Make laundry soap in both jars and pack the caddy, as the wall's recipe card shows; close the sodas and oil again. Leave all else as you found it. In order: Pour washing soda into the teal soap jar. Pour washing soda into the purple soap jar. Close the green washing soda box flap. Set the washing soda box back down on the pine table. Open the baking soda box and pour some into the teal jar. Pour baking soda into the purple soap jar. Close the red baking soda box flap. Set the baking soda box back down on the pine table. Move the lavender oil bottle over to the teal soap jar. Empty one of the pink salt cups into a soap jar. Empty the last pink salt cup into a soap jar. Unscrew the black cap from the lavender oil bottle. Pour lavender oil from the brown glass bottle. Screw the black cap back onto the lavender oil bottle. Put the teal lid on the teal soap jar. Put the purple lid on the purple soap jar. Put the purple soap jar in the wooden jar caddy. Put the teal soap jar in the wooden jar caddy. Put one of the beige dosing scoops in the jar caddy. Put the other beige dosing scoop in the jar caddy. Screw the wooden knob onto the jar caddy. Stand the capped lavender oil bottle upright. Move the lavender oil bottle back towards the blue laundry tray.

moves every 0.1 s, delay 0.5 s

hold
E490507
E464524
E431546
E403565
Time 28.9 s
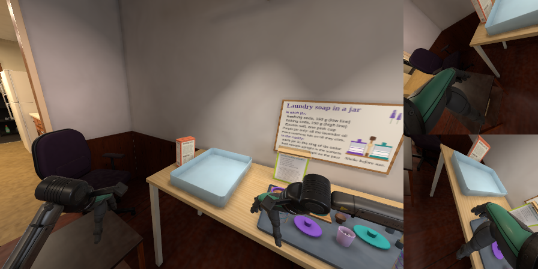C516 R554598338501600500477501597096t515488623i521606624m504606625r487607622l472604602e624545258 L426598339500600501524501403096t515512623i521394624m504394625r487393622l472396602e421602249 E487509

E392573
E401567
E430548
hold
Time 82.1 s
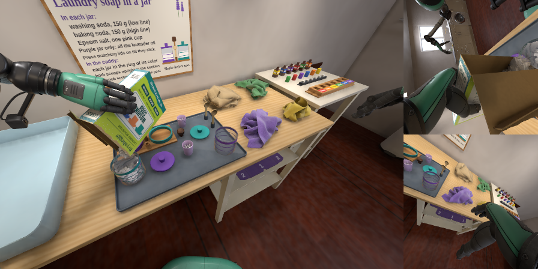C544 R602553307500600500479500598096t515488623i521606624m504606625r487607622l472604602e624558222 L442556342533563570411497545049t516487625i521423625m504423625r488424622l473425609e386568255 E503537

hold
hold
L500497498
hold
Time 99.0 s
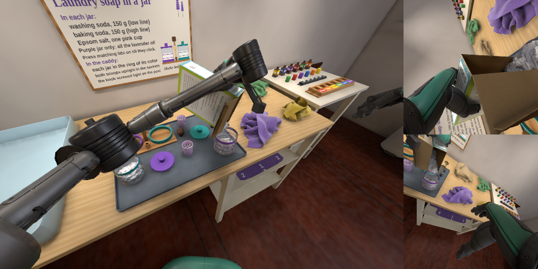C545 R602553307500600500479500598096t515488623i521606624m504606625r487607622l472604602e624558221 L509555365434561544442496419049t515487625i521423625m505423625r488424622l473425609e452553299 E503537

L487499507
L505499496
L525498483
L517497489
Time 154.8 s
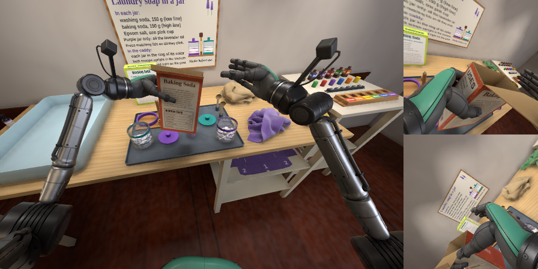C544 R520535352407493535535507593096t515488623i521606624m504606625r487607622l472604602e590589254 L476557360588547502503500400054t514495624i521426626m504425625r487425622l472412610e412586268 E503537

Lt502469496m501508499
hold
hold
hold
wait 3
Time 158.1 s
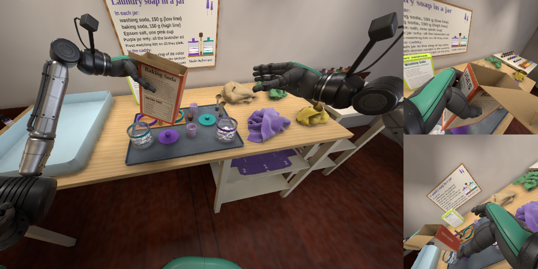C544 R543540340410536524524496597096t515488623i521606624m504606625r487607622l472604602e619565240 L457548368568574498482514403055t515495624i521426625m504425626r487425622l472412610e406569279 E503537

R549507472499491471500 L460501515512512523500t499468496m501508497
R548507472499490471500 L463512514511511522500
R548508473498491470500 L466522512510510520500
R546508473498492470500 L470531510509509518500
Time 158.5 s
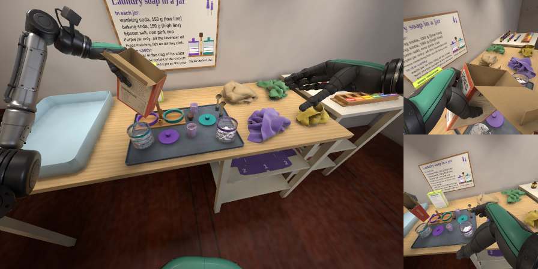C544 R565543328432572512508490599096t515488623i521606624m504606625r487607622l472604602e625553229 L437548376539592500457518412055t517495624i521426625m504426626r487425622l472412610e404555286 E503537

R543508475498492473500 L474533509508508516500t497468495
R533507480498494479500 L482526506506506512500
R522505487499496486500 L489515503504504508500
R512502493499498493500 L496505501t496468495
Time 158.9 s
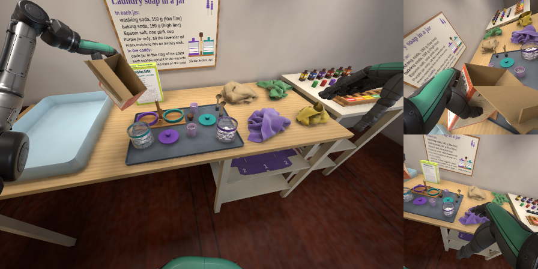C544 R586547316467594504491492599096t515488623i521606624m504606625r487607622l472604602e625554225 L420554383510599511438515423055t518495624i521426626m505426626r488425622l472412610e403548287 E503537

L499499500
R501500498500500499500 Lt495468495
L500497499502500502500
hold
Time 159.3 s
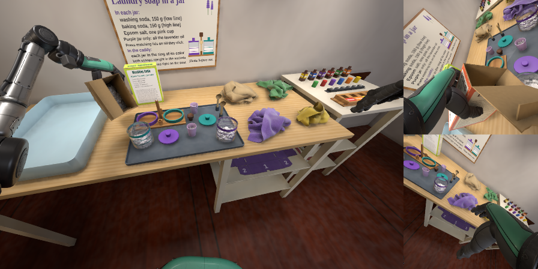C545 R602550308498600501480499598096t515488623i521606624m504606625r487607622l472604602e624557223 L411566386495598518429509430055t518495624i521426626m505426626r488425622l472412610e403551286 E503537

Lt495468495
L501496499501500502500
hold
hold
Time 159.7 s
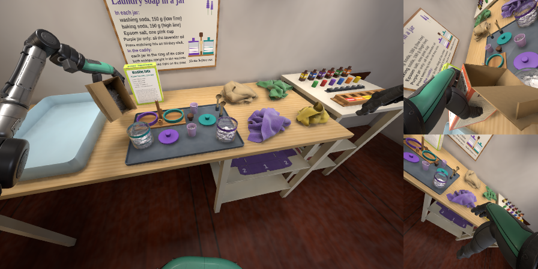C544 R602550307500600500480500598096t515488623i521606624m504606625r487607622l472604602e624557222 L410567387494598519429509431055t517495624i521426626m505425626r488425622l472412610e403551286 E503537

L500497499t495468495
hold
hold
hold
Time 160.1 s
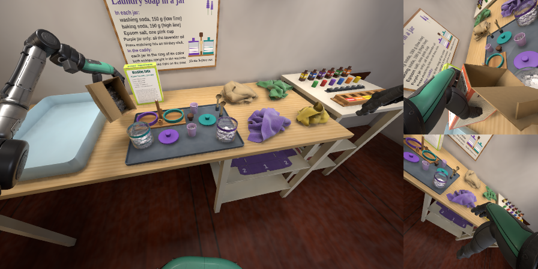C544 R603550307500600500480500598096t515488623i521606624m504606625r487607622l472604602e624557222 L410567386493598519428508431055t516495624i521426626m505425626r488425622l472412610e402551286 E503537

hold
Lt494469495m500509497
hold
hold
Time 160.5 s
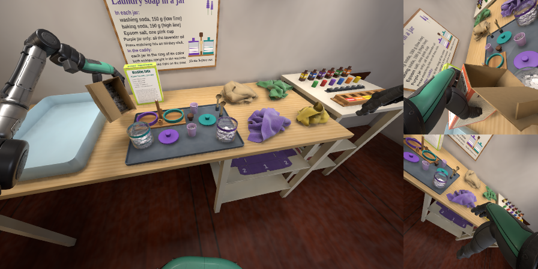C544 R603550307500600500480500598096t515488623i521606624m504606625r487607622l472604602e624557222 L410567386493598519428508431055t516495624i521426626m505425626r488425622l472412610e402551286 E503537

hold
hold
hold
hold
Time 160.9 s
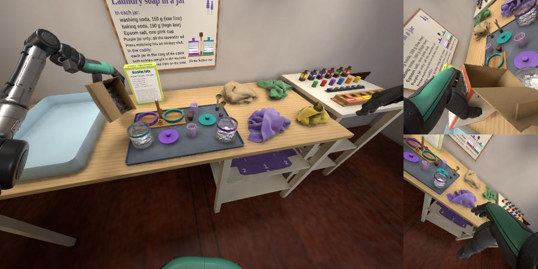C544 R603550307500600500480500598096t515488623i521606624m504606625r487607622l472604602e624557222 L410567386493598519428508431055t515495624i521426626m505425626r488425622l472412610e402551286 E503537

hold
hold
hold
hold
hold
hold
Lt496468496
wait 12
L503498497504501504500
L506498494507501507500
L509499491509501511500
L511499489511502513500
L512500489512502514500
L512500489512502514500
L513499488512502514500
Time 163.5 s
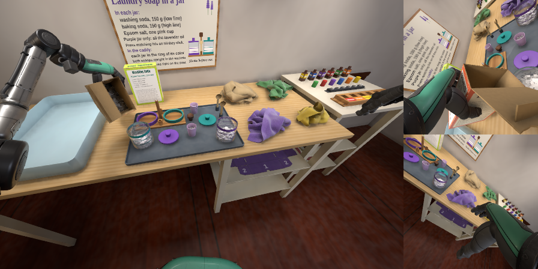C545 R603550307500600500480500598096t515488623i521606624m504606625r487607622l472604602e624557222 L411567386491597522428508431055t514495624i521426626m505425626r488425622l472412610e401554283 E503537

L513497488512502514500t497469496m499510497
L512494487513501513500
L512492487513501512500
L510492489510501510500
